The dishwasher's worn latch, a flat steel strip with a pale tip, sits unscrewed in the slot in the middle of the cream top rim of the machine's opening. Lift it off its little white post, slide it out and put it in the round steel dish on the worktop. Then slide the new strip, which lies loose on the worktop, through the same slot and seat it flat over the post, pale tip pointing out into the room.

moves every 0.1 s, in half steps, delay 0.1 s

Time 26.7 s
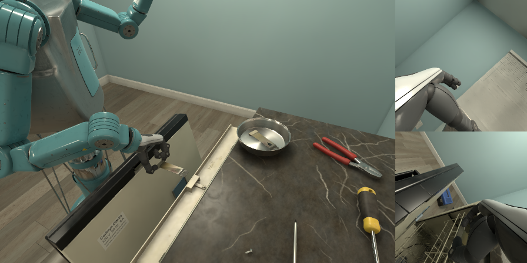C539 R464634374529594485550498587015t517526607i517566608m506545562e372603360 L494511507528491404405508471096t515512623i521394624m504394625e413576543

R500524500
hold
R500504500t499504498
hold
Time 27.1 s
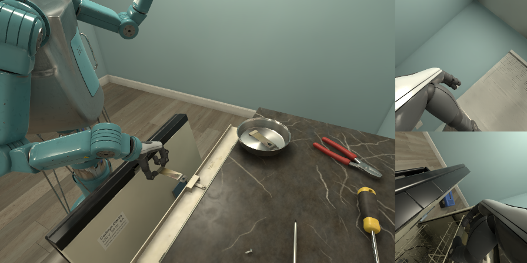C539 R464638374529595486549498587015t518526607i517566608m506545562e371603360 L494511507528491404405508471096t515512623i521394624m504394625e413576543

R500500500
hold
R504498499497498500500
R509498495496498498500
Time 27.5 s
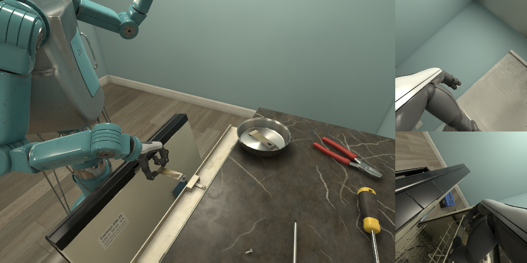C539 R464639374529595485549498587015t517526607i517566608m506545562e372603360 L494511507528491404405508471096t515512623i521394624m504394625e413576543

R515498493498500501500
R519498489
R527500485499500498500
R532506483495500491500
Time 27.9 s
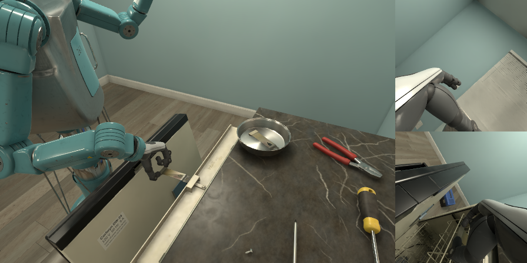C539 R468638372529594484548500588015t517526607i517566608m506545562e376604358 L494511507528491404405508471096t515512623i521394624m504394625e413576543

R534510481491500484500
R534510481490500482500
R532504483494500487500
R530496482499500496500e527504495
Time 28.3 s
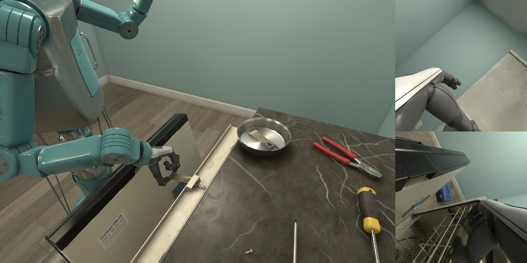C539 R475640368538590479548500588015t517526607i517566608m506545562e378604358 L494511507528491404405508471096t515512623i521394624m504394625e413576543

R528490484506500510500e547502484
R525484486511500522500
R522482486512500526500
R519486489512500524500
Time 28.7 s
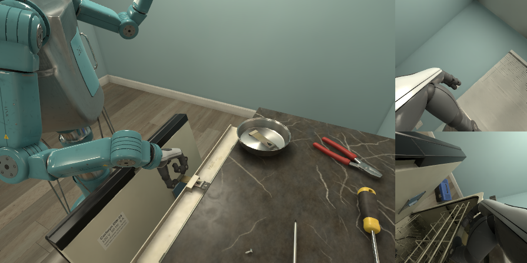C539 R481638365530594484548500588015t517526607i517566608m506545562e390604353 L494511507528491404405508471096t515512623i521394624m504394625e413576543

R512492495510500515500
hold
R500498500
hold
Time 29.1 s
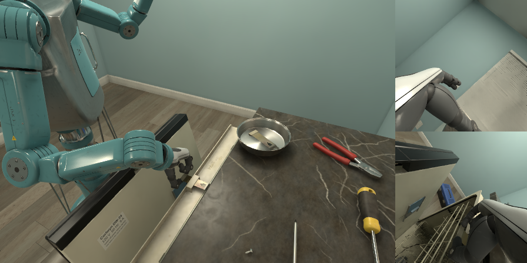C539 R482636364521597489548499588015t517526607i517566608m506545562e395603351 L494511507528491404405508471096t515512623i521394624m504394625e413576543

hold
R500502500
R500504500
R500506500500500503500
R500508500
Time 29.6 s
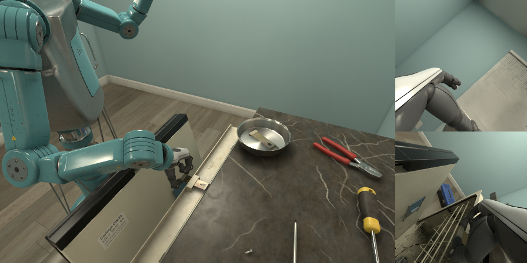C539 R482637364521597489548499588015t517526607i517566608m506545562e395603351 L494511507528491404405508471096t515512623i521394624m504394625e413576543

R500504500501500502500
hold
hold
hold
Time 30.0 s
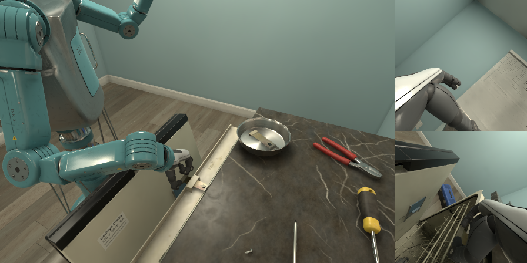C539 R482637364520597490548499588015t517526607i517566608m506545562e395603351 L494511507528491404405508471096t515512623i521394624m504394625e413576543

Rt500502499i501496499
Rt500499500i500499500
Ri500501500
Rt500498500i500502500
Rt500497500i500503500
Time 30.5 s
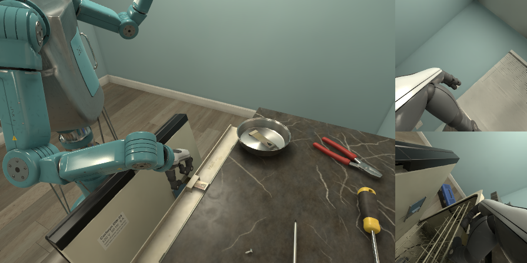C539 R482637364520597490548499588017t517524607i517567608m506545562e395603351 L494511507528491404405508471096t515512623i521394624m504394625e413576543

Rt499496500i499505500m500500501
Rt499494500i499508500m500499505
Ri499506499m500498507
Rt500498499m500498508
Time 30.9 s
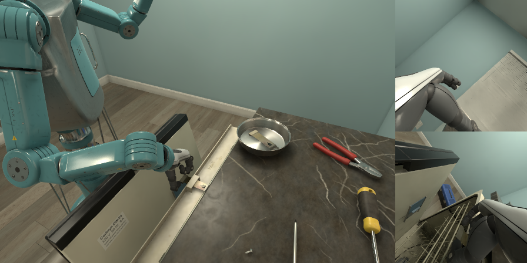C539 R482637364520597490548499588026t516518607i516574608m506544567e395603351 L494511507528491404405508471096t515512623i521394624m504394625e413576543

Rm500500506
R498496501m500501504
R498490501m500501503
R493476501
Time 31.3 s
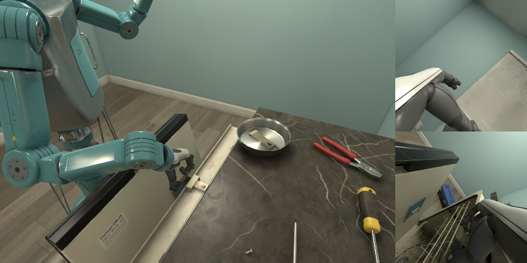C539 R482636365520597490548499588026t516518606i516575607m506544573e395603351 L494511507528491404405508471096t515512623i521394624m504394625e413576543

R485460497499500498500
R471446491496500493500
R456434483494500490500e457492493
R445428476493500485500
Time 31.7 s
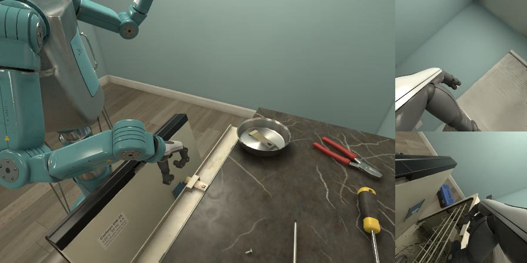C539 R476625362524596487548500588026t516518606i516575607m506544574e389601349 L494511507528491404405508471096t515512623i521394624m504394625e413576543

R441428472491500484500
R448440476492500488500
R463458482495500491500
R480478489
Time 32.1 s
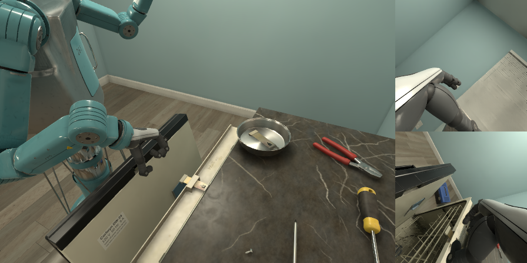C539 R466612357534592482548499588026t516518606i516575607m506544574e378598347 L494511507528491404405508471096t515512623i521394624m504394625e412576543

R493492495499500498500
hold
R500500500
hold
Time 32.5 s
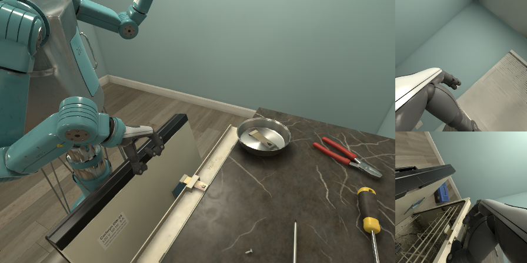C539 R465611357534592482548499588026t516518606i516575607m506544574e377598347 L494511507528491404405508471096t515512623i521394624m504394625e412576543

hold
hold
hold
hold
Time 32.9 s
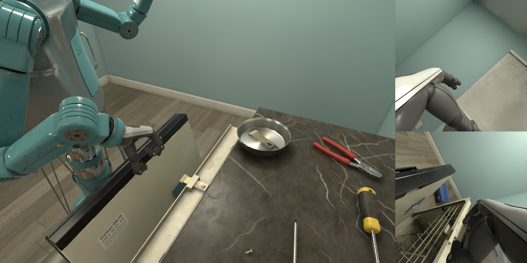C539 R465611357534592482548500588026t516518606i516575607m506544574e377598347 L494511507528491404405508471096t515512623i521394624m504394625e412576543

hold
hold
hold
hold
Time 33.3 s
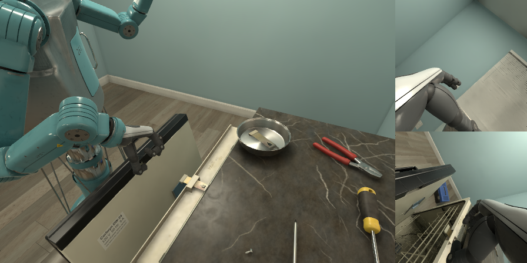C539 R465611357534592482548500588026t516518606i516575607m506544574e377598347 L494511507528491404405508471096t515512623i521394624m504394625e412576543

done
